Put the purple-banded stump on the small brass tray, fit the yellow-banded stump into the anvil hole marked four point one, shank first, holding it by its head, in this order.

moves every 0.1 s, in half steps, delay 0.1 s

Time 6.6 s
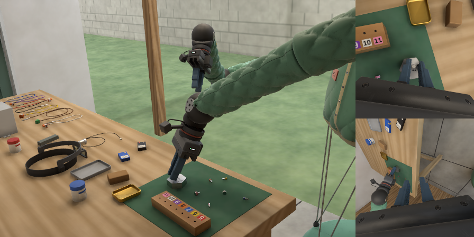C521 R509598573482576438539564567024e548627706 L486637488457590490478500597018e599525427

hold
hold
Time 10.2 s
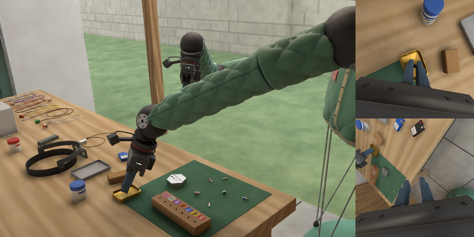C521 R497608561480586453502548588024e540618693 L453638477455589497493500600008e584533433

L502496502
hold
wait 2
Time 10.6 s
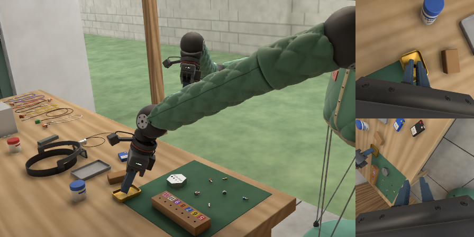C521 R497608561480586453502548588024e540618693 L453638477455589497493500600008e584533433

hold
hold
L504496502500500500511
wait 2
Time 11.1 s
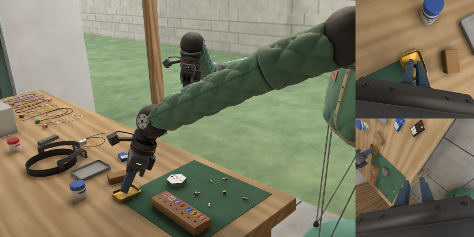C521 R497608561480586453502548588024e540618693 L453638477455589497493500600009e584533433

hold
L502494502
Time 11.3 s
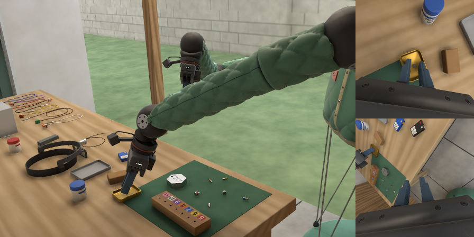C521 R497608561480586453502548588024e540618693 L453638477455589497493500600019e584533433

R509502485504498500500 L504474502
R515510463510496499500 L510448499
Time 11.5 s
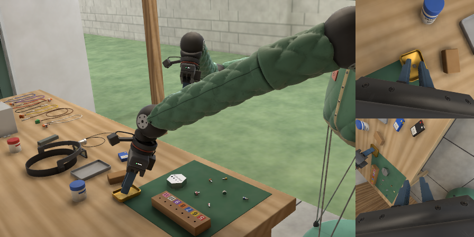C521 R497608560480586453502548588024e540618693 L453638477455589497493500600019e584533433

R525518436514494497500 L537438489508496503500
R530522423518492497500 L572452476518492505500
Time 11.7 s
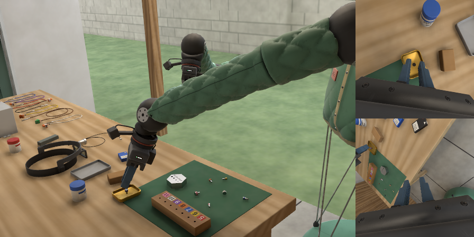C521 R499610553482589457500543590024e537616686 L456631476455589498492498600019e589531430

R535524411520492496500 L598464466525488506500e596534418
R533524413522492496500 L602472468527488508500
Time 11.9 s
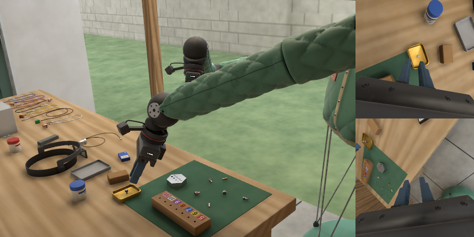C521 R502612546484591462498538592024e536615681 L463628473453588503489491599019e595531426

R531524413520490494500e482488395 L604478466529488506500
R531526413520490494500e485490387 L606478466529488506500
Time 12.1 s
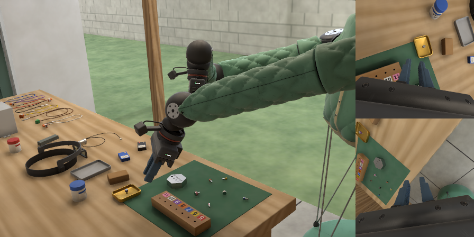C521 R505615537486594469496531595024e533612672 L473626470450586509485482597019e607536417

R533526413520490494500 L604478468528488504500
R532522419518492495500 L598480470526490504500
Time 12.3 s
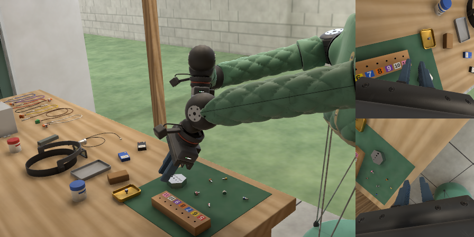C521 R509619526490597476492523597024e531610656 L486623466448583517481469593019e627548405

R530520423518492495500 L594478471524490504500
R527518430516492495500e495454412 L588480473522490502500
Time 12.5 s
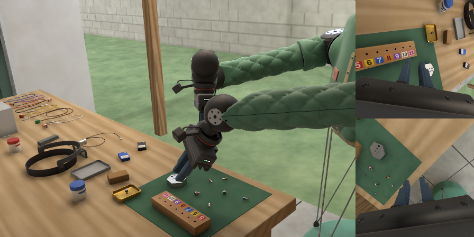C521 R512621519492598481491518598024e531608651 L494622463446581521479463590019e634553401

R525516434514492495500e498448418 L582482476522492502500
R523518438514492495500e504464415 L579484478522494502500
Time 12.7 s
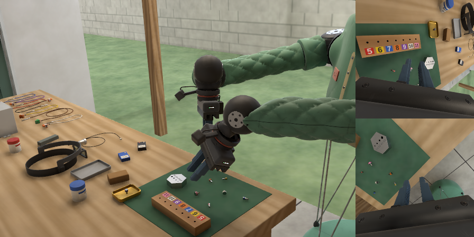C521 R515623510495599488487511599024e530601639 L505619460444578527476454585019e652576395

R525520436514492495500e507464411 L579484478522494502500e578640496
R525522436514494495500e509456413 L580482476522492500500e577622506
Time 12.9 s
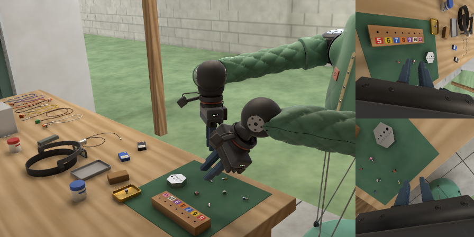C521 R517625505497600492485508599024e531599634 L510619458442576530475448582019e657585394

R525530434512494497500e515472409 L590480471524492500500e585626515
R525540440510494497500 L590478471524492502500e582624524
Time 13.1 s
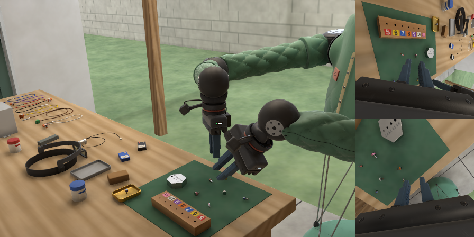C521 R519628498499600497483503599024e531595627 L519617455441573534472442576019e665599395

R521540460 L573484478520494500500e558594524
R513532481 L547488486514496499500
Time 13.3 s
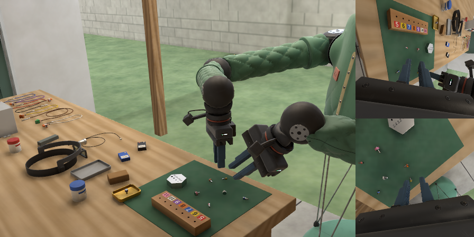C521 R522634491500600500481500598024e534595617 L530615451439569540470434569019e678618399

R504516498 L520490498
hold
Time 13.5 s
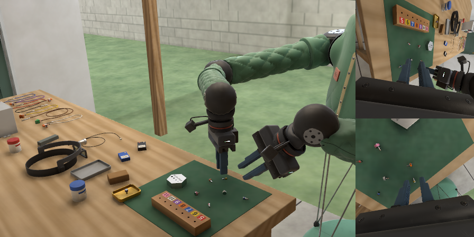C521 R523636491500600500481500598024e534596616 L532614450439568541470432567019e680621400

hold
R502496500 L504498500
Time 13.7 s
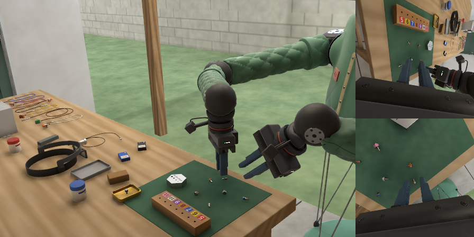C521 R523636491500600500481500598024e534596616 L532614451439568541470433567019e680621400

hold
hold
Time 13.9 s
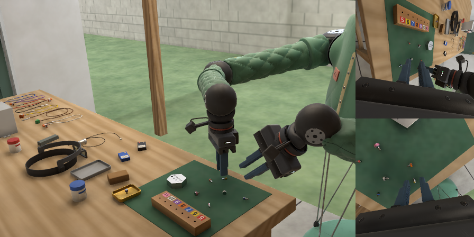C521 R523636490500600500481500598024e534596616 L532614450439568541470432567019e680622400

hold
hold
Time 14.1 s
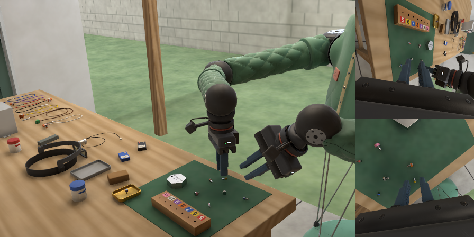C521 R523636490500600500481500598024e534596616 L532614450439568541470432567019e680621400

hold
hold
R502510502500500500490
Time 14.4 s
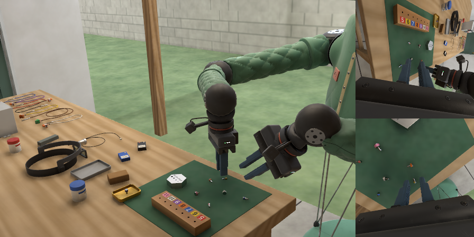C521 R522636490500600500481500598024e534596616 L532614450440568541470433567019e680621400

R502524500500498500500
R502524498
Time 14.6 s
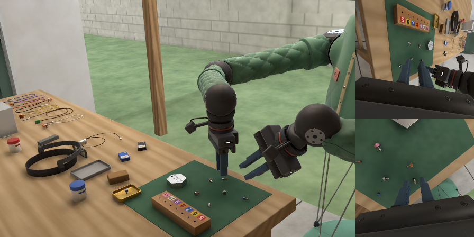C521 R523638490500600500481500598020e534598616 L532614450440568541470432567019e680621400

R502514498
R502510502
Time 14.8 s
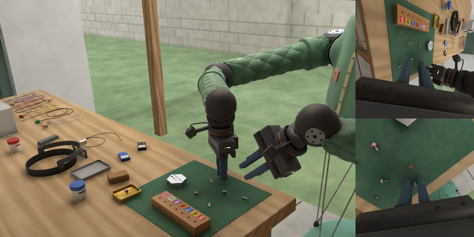C521 R522640490500600500480500598014e534598615 L532615450440568541470433567019e680621400

R502510504
hold
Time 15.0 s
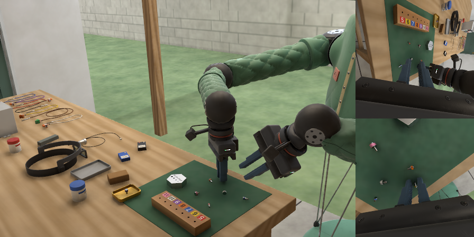C521 R522642490500600500480500598014e534599616 L532614450440568541470432567019e680621400

hold
hold
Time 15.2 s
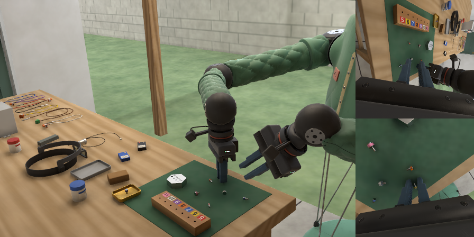C521 R522642490500600500480500598014e534599616 L532614450440568541470432567019e680621400

hold
R504496500
R504494498500500500493
hold
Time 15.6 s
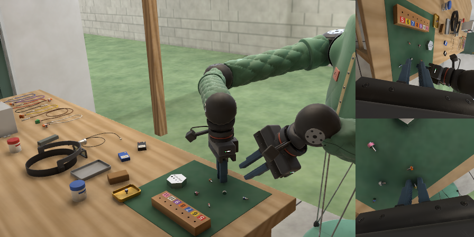C521 R523642490500600500480500598014e534599615 L532615450440568541470433567019e680621400

hold
hold
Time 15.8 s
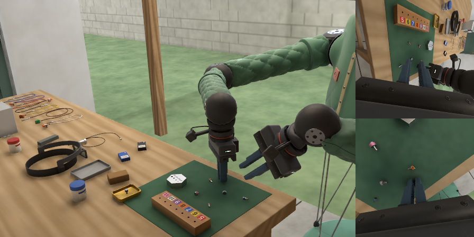C521 R523642489500600500480500598005e534599615 L532614450440568541470432567019e680621400

hold
R502496502500500500497
hold
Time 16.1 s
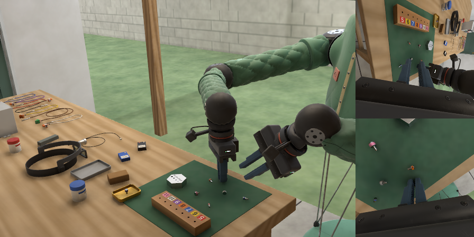C521 R523642489500600500480500598005e534599615 L532614450440568541470433567019e680621400

hold
R502496502500500500507
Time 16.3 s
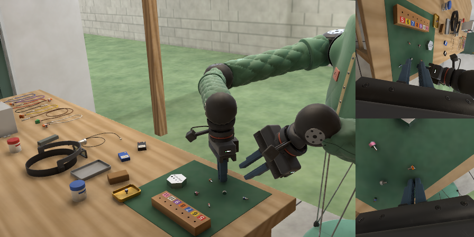C521 R523642489500600500480500598005e534599615 L532614450440568541470433567019e680621400

hold
R504496504
